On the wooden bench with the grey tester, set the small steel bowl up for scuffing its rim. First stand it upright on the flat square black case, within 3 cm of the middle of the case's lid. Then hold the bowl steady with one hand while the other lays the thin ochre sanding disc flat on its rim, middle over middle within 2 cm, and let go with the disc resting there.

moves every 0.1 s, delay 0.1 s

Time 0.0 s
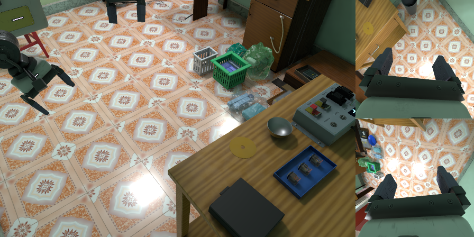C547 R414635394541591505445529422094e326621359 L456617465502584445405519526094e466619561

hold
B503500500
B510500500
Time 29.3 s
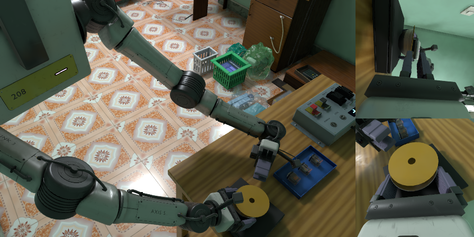C547 R546696341583544534538500407089e439632324 L562687363461501408499400499016e507660431

L511474526500500500540
L507482517500500500540
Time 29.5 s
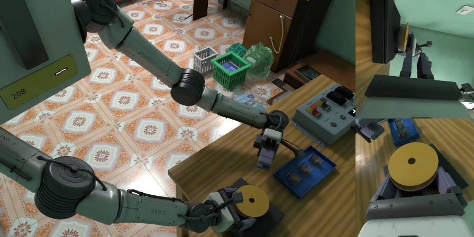C547 R546696341583544534538500407089e439632324 L565681370461502408499400499018e507660435

L503491508499500500540
L501497502499500500540
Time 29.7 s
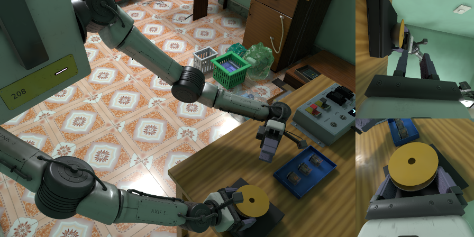C547 R547696342583544534538500407089e439632324 L566677374461502408498400498036e507661438

L500500500500500501540
L500500500500500500540
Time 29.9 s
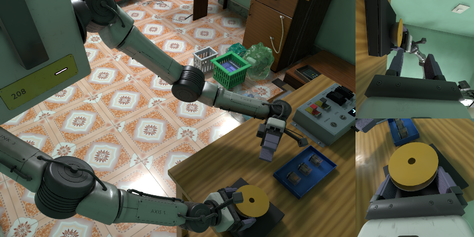C547 R546696341583544534538500407089e439632324 L567676374461501408498400499054e507660438

hold
hold
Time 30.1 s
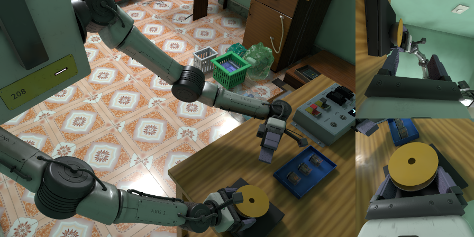C547 R547696341583544534538500407089e439632324 L567676374461501408499400499072e507660438

hold
hold
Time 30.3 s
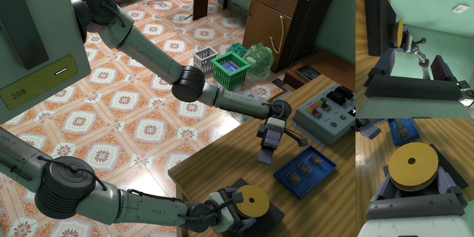C547 R547696341583544534538500407089e439632324 L567676374461501408498400499090e507660438

hold
R500500500500500500505
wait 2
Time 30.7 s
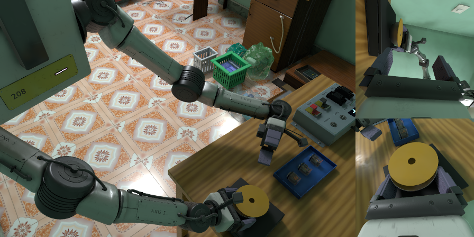C547 R547696341583544534538500407089e439632324 L567676374461501408498400499094e507660438

hold
hold
